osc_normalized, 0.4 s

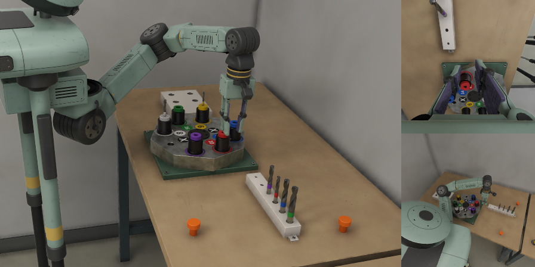R 600 -210 183, -2 1 -100, -98 19 2, 30. Base. Camera -100 -1281 787, 44 78 -44, 88 -46 5

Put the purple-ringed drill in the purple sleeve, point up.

[0.189, -0.566, -0.080, 0.000, 0.000, 0.000, 0.50, 0.000, 0.000, 0.000]
